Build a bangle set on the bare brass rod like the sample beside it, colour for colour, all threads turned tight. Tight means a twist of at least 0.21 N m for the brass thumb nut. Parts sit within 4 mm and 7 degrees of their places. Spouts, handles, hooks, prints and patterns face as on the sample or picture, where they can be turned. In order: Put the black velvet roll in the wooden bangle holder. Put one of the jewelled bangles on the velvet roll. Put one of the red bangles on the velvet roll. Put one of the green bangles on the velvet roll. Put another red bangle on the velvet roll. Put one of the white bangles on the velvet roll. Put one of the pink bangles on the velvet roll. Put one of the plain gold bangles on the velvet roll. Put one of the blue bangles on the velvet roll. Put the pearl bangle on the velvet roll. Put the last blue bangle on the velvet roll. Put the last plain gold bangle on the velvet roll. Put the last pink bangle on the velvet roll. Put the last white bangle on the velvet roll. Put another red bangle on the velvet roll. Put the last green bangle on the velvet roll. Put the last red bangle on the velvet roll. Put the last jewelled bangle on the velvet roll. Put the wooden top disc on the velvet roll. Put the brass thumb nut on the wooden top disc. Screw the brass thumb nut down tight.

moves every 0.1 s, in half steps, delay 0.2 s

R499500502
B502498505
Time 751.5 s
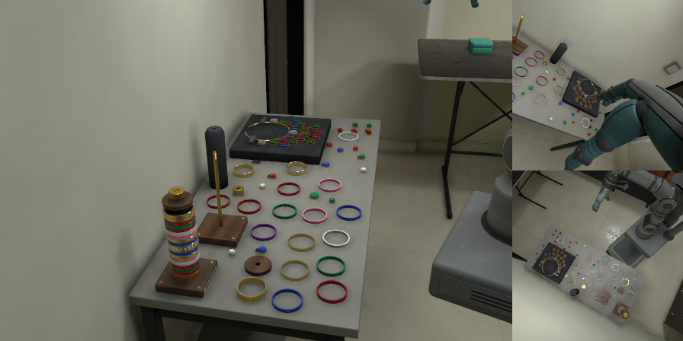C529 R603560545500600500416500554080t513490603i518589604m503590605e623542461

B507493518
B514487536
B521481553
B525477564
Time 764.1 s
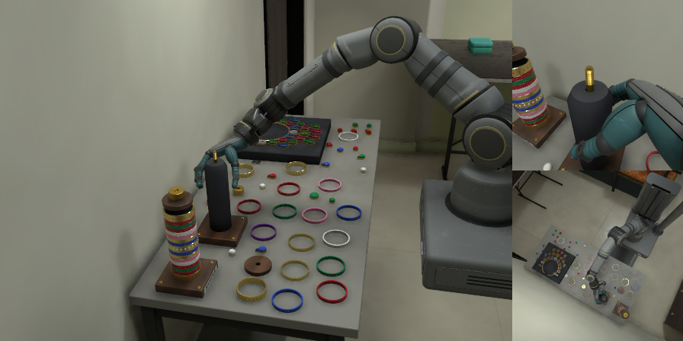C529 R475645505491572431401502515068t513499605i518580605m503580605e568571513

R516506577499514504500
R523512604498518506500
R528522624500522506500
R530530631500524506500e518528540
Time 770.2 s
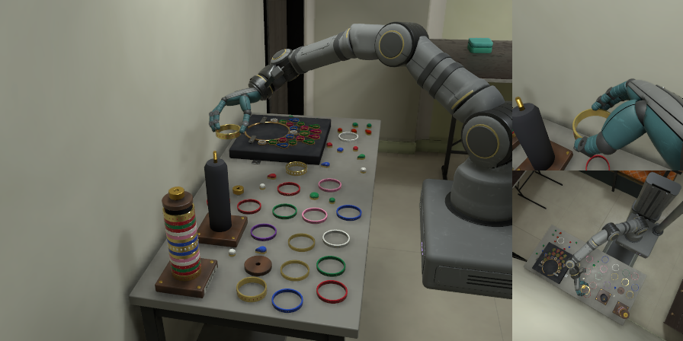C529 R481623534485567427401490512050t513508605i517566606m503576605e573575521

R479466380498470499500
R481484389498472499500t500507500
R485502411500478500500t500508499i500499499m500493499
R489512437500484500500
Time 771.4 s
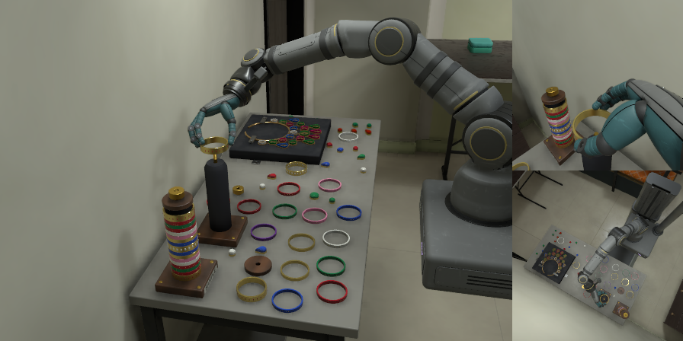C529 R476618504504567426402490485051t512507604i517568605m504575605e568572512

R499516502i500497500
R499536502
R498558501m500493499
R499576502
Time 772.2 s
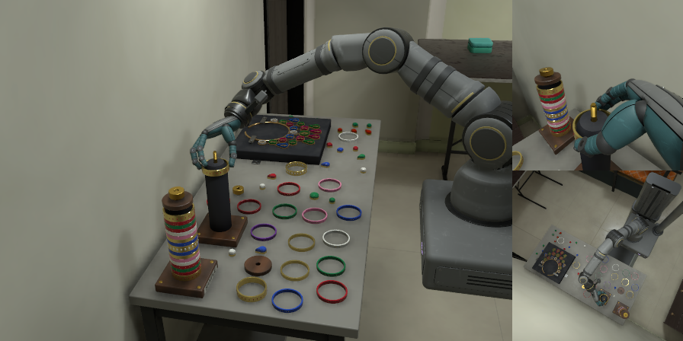C529 R476637505504567426402490485051t513508605i518568605m503576605e565579516

R501612502t500508500i500496500m501494500
R502598501
R500580500
R500566500m500493499
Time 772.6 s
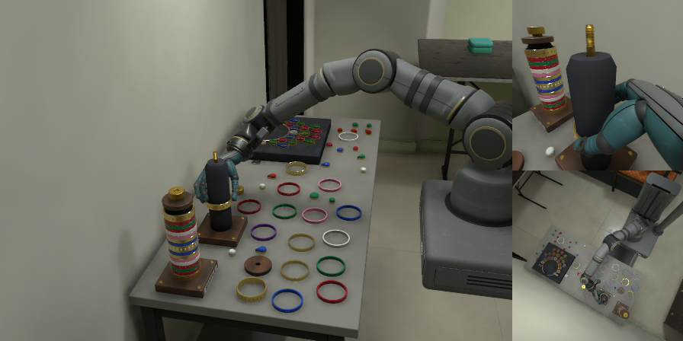C529 R476657505505567426402490485051t513508605i518568605m504576605e561591518

R500548500
R502532501t500506500i499497500m500495500
R501518502t500502500i500499500m500499500
R501510502t500499500i500501500m500501500
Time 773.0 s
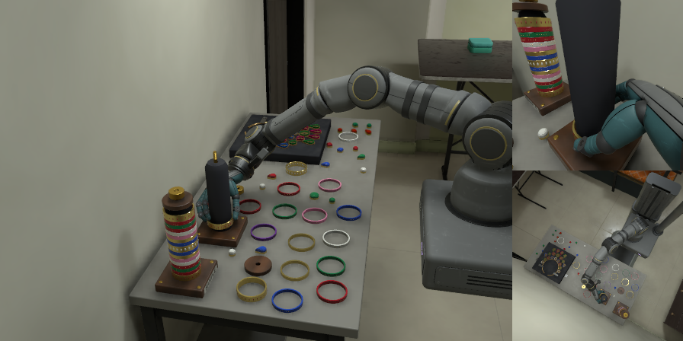C529 R476667504505567426402490485051t513508605i518568605m503575605e560598519

Ri500502500m500501500
Rt500498500i500502500m500502500
Rt500497500i500502500m500503500
Rt500494500i500507500m500506500
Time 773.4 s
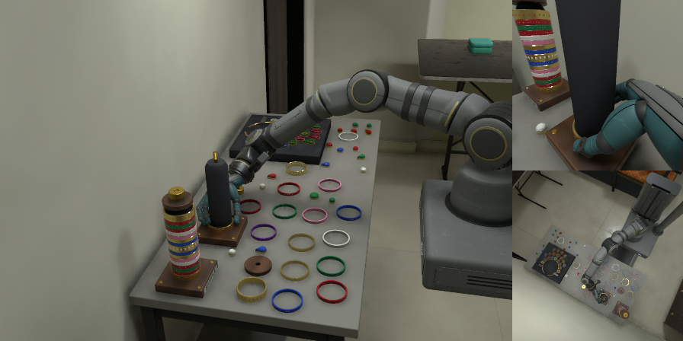C529 R476668505504567426402490485055t513506605i518570605m503578605e560599519

Rt500494500i500509500m500504500
Rt500495500m500501500
R499498502m500498500
R498496516500506500500i499501500
R498494537500512500500
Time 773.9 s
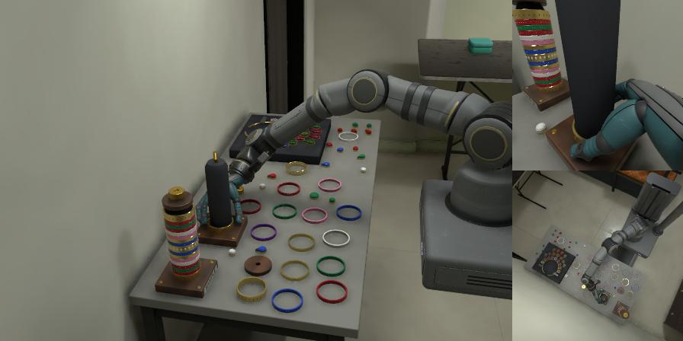C529 R476668505504567426402490485067t513500605i518579606m503582605e560599519

R497490572500524500500
R496492603499534502500
R498494626500542500500
R501500631500544500500
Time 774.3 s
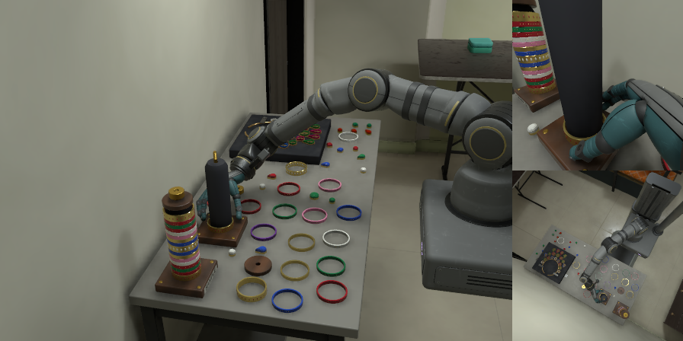C529 R475667512498567426401490494068t513499605i517579606m503580605e562599522

R503502623500542500500
R503502607500536500500
R503498580500528500500
R502498552502518501500
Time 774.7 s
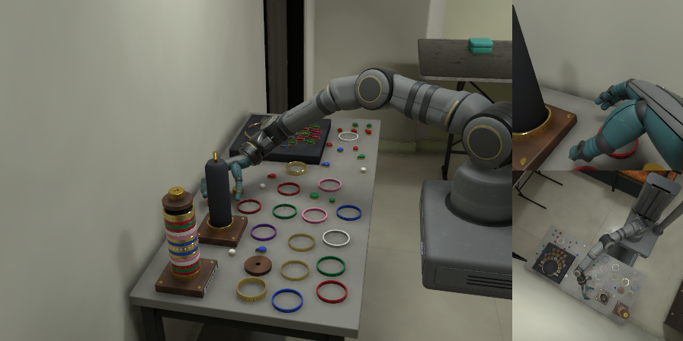C529 R474667535479567428402490520067t513499605i517579606m503580605e566602527

R501498527
R501498511500504500500
hold
hold
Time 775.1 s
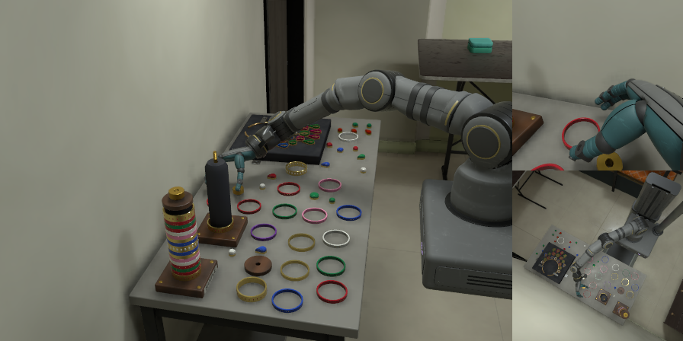C529 R475667544471567431405490530067t513499605i517579606m503580605e567603528

hold
R493510488
R488518476
R484530467
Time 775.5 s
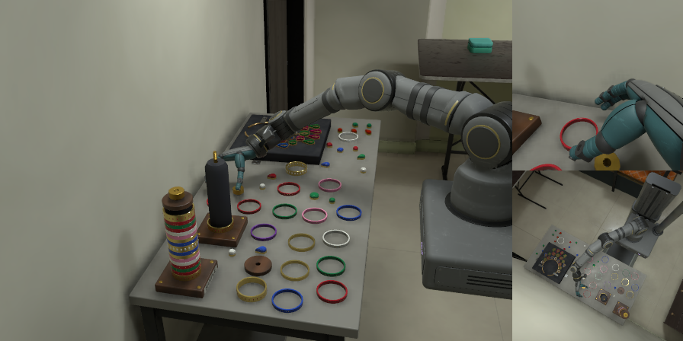C529 R475667544471567431405490530067t513499605i517579606m503580605e567603528

R486534467
R490532476
R496526486i500498500m500498500
R497514495t500506500i500493500m500492500
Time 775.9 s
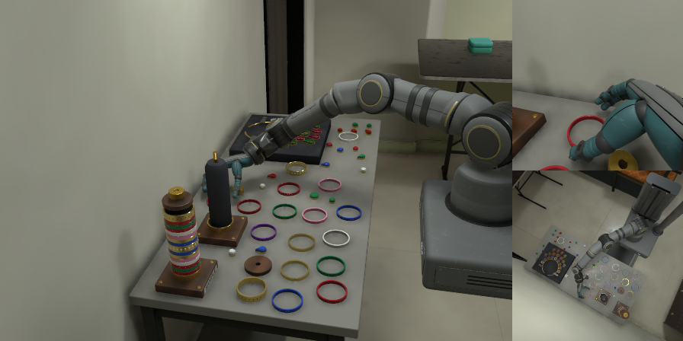C529 R472672539471567431405490530067t513499605i517579606m503580605e566606526

Rt500501500i501500500m500500499
R501504498t499505500i500498500m500499500
Rt499506500i500498500m500499500
hold
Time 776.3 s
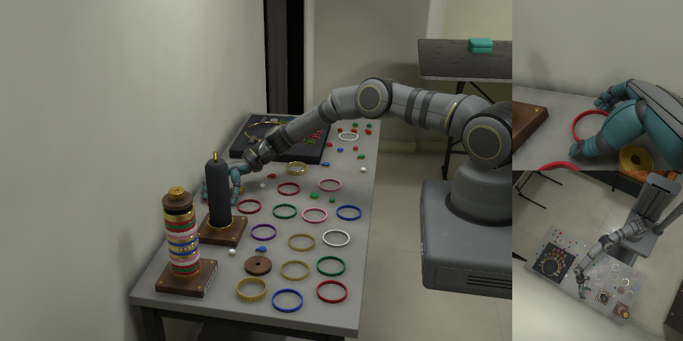C529 R472674538471567431405490530063t514502605i518577606m503577605e566607526

Ri500497500
Rt498504500i500497500m500496500
Rt498504500i500497500
Rm500496500
R500500500t498504500i500498500m499496500
R500498500i500498500m499495500
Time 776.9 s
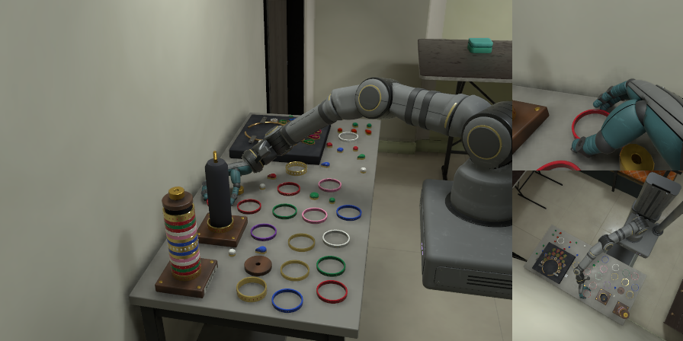C529 R472674537471567431405490530054t515507605i518571606m504576605e566607526

R500494500
R500482500500498500500t499504500
R499464498500494500500
R500430494500486500500e496460491
R499400487500480500500e496444484
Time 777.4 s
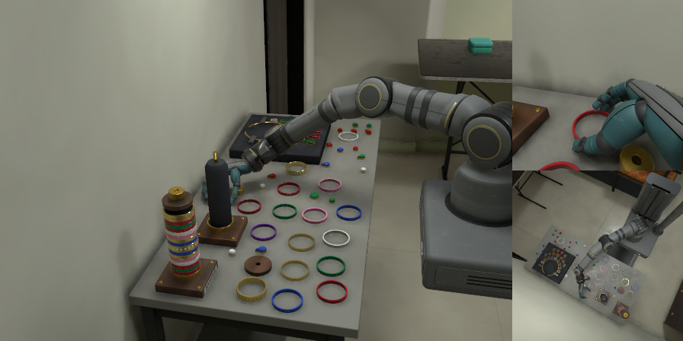C529 R472673537472567431405490530052t513507605i518569606m503575605e566605526

R500376479500478500500
R502368471500476500500
R502368463500476500500
R504370457500476500500
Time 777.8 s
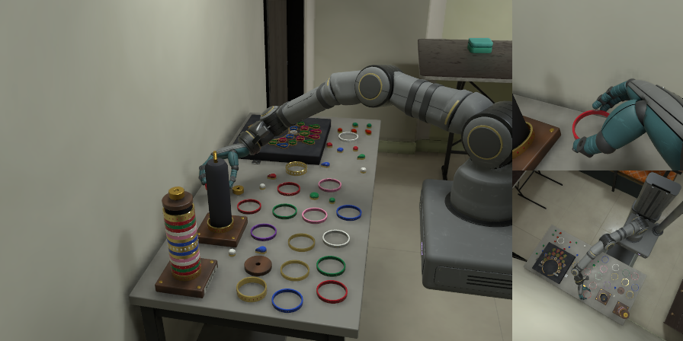C529 R472656535479567429402490519052t513507605i518569606m503575605e565594524

R502374447500476500500
R504378441500476500500
R506386427498476499500
R508400417498476499500
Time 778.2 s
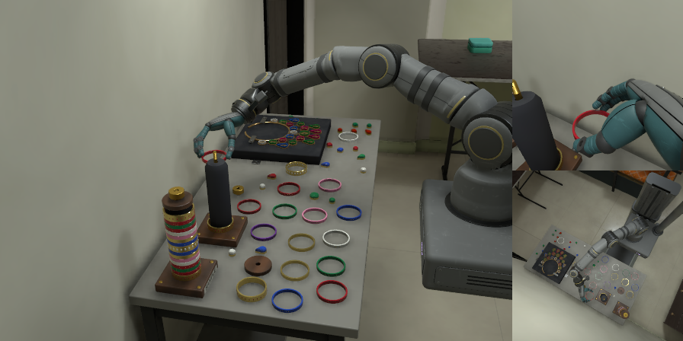C529 R473633527490567427401490505052t513507605i518569606m503575605e566583520

R512434412498478499500
R513472414499480502500t501505500i500499500
R512502435499486502500
R507514458500490500500
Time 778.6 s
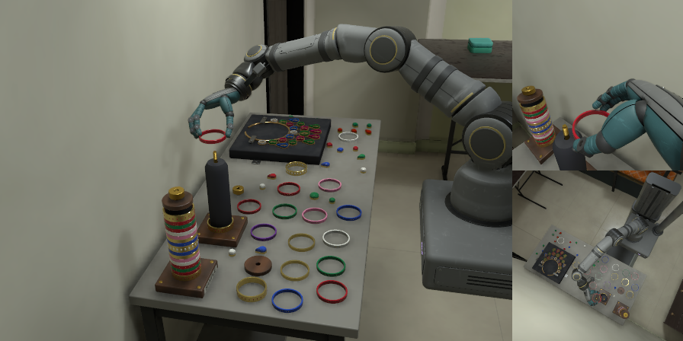C529 R475617513500567426401490491052t513507605i518569606m503575605e567574514

R503512480
Rt499505500i500499500m501495500
R501502498
hold
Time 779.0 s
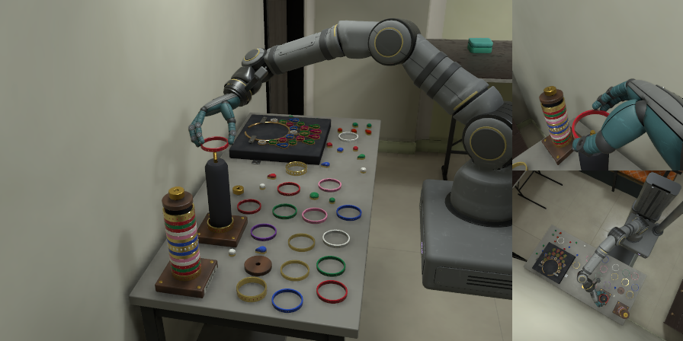C529 R476619505504567426402490485051t514508605i517568606m503575605e567572513

hold
R500516500
R500534500
R500558500
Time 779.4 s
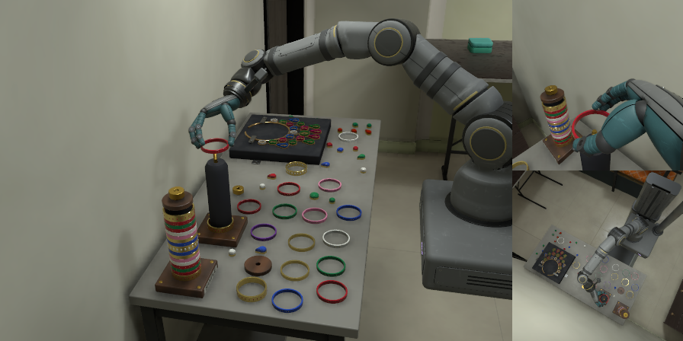C529 R476619505504567426402490485051t514508605i517568606m504575606e567572513

R500574500
R500596500
R500610500
R500618500
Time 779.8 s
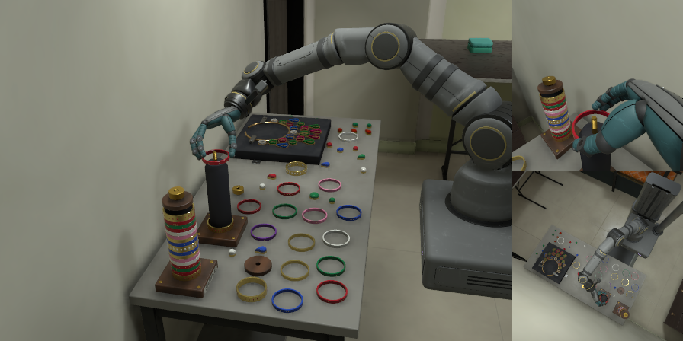C529 R476630505504567426402490485051t514508605i517568606m504575606e566577515

R499616502
R499604502
R500590500
R500572500
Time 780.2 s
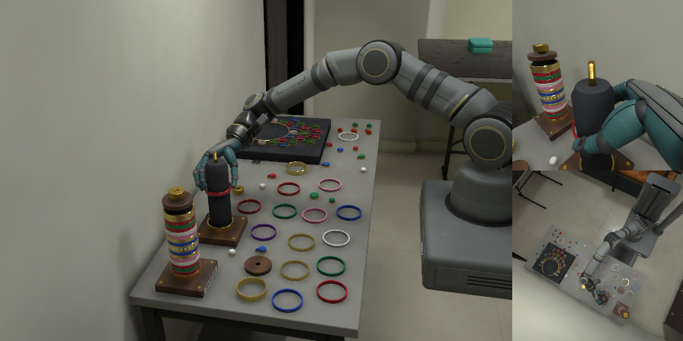C529 R476650505504567426402490485052t514508605i518569606m504575606e562588518

R502558501
R502540501
R502526501t500504500m500496500
R500514500t500501500i500499500m500499500
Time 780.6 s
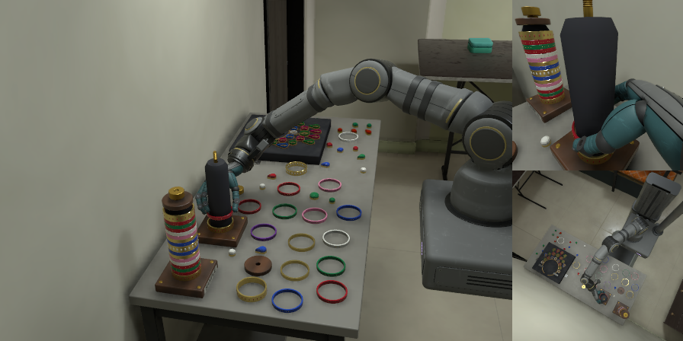C529 R476663505504567426402490485052t514508605i518569606m504575606e560596519

R500510500t500499500i500501500m500501500
Rt500498500m500501500
Rt500498500i500502500m500502500
Rt500497500i500503500m500503500
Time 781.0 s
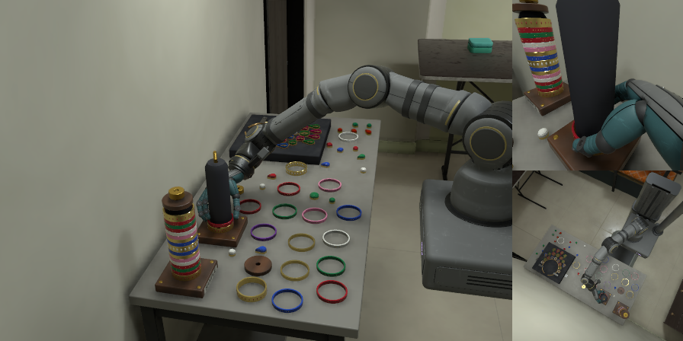C529 R476666505504567426402490485053t514507605i518570606m504576606e560598519

Rt500494500i500507500m500505500
Rt499495500i500508500m500503500
Rt499496500m500501500
R499498504
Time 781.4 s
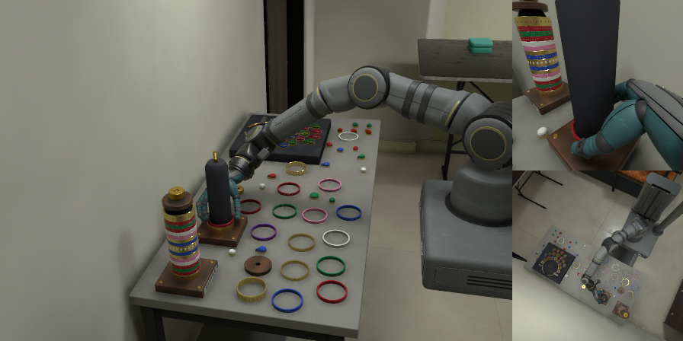C529 R476666505504567426402490485064t514501605i518576606m504580606e560597519

R498494516
R498492537500496500500
R507488571500494500500
R525490596500490500500
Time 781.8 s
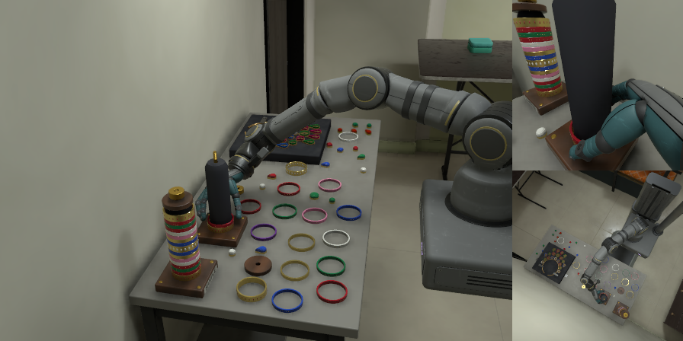C529 R476665507505567426402490485067t513500605i518579606m504580606e560599519

R558494599500490500500
R590502587500488500500
R613508565500488500500
R624510547500488500500t500499499e543444539
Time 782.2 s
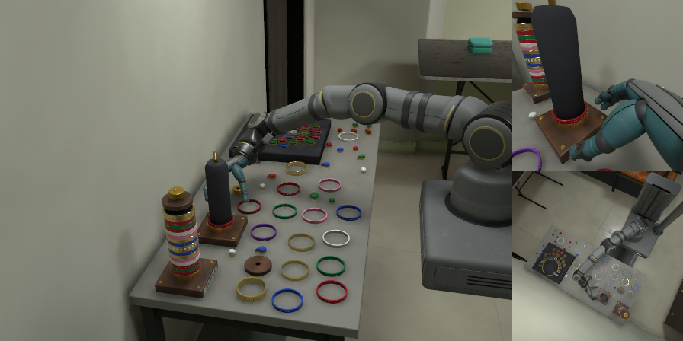C529 R484664523509567426403490479067t513500605i518579606m504580606e563606523

R619512529500488500500
R607510519500490500500
R580508512500492500500
R554504507
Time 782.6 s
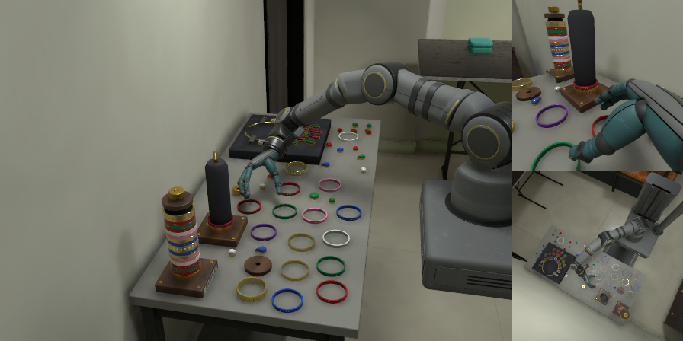C529 R504666530513567427404489473068t513499604i518579606m504580606e570597529

R529502502
hold
hold
hold
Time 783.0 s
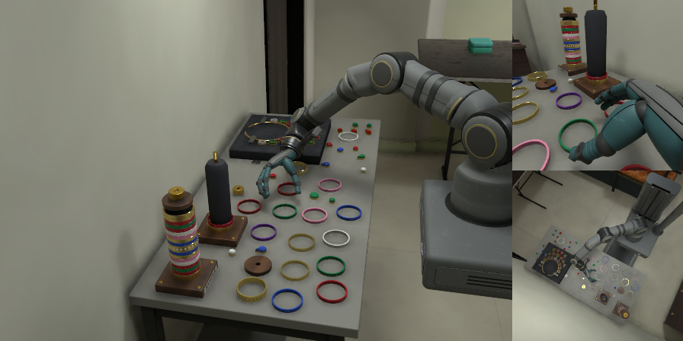C529 R512667531515567427405489471068t513499604i518579606m504580606e573594531

R501508488
R505520474
R506530464
R507534467
R505530476
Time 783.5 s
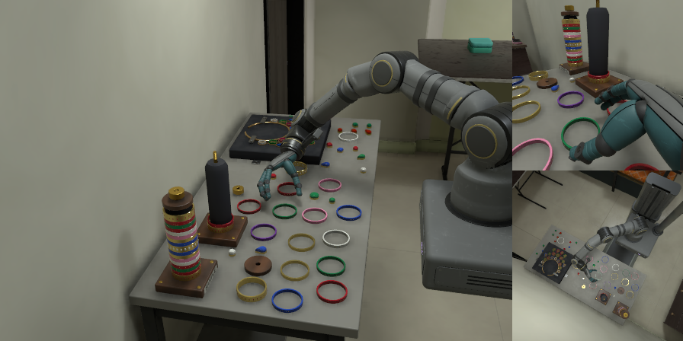C529 R512669529515567427405490471068t513499604i518579606m504580606e573593531

R502524486t500504500i500499499m500498499
R500514494t500507500i500493499m500492499
R501508498i500496500m500496500
R501504498t499507500i500494500m500495500
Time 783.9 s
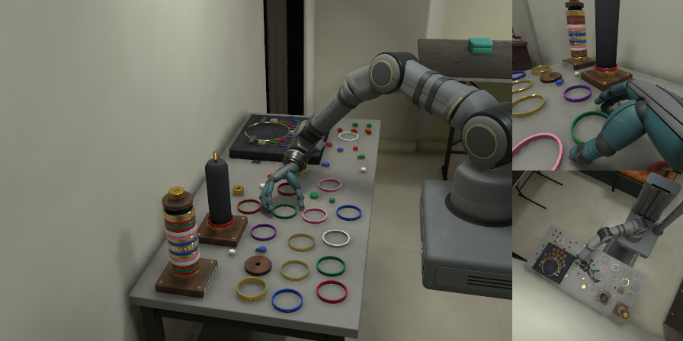C529 R513674525515567427405490471065t513500604i518578605m504579605e573594531

Rt498503500i500498500m500499500
Rt498507500i500495500m500497500
Rt498507500i500496500
Rt498508500i500496500m500496500
Ri500496500m499495500
